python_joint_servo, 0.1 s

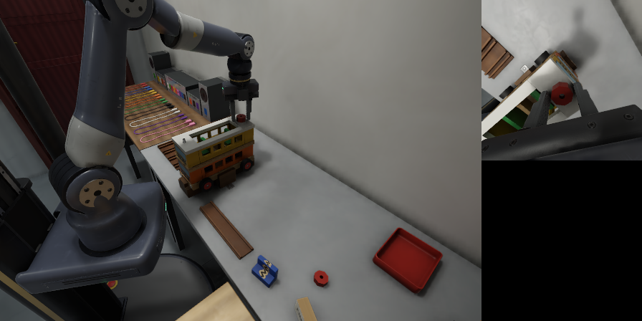R joints -38 34 74 0 72 -55, 449 299 213, 0 0 -100, 100 5 0, 41. Torso joints 457. Base. Camera 337 -426 594, 12 78 -62, 99 -16 -2
arm.servo_j([-0.656, 0.596, 1.293, -0.002, 1.252, -0.968])
arm.gripper.move(0.041)
torso.move(0.457)
base.move(0.000, 0.000, 0.000)

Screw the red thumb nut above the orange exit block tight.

arm.servo_j([-0.657, 0.596, 1.292, -0.002, 1.253, -1.450])
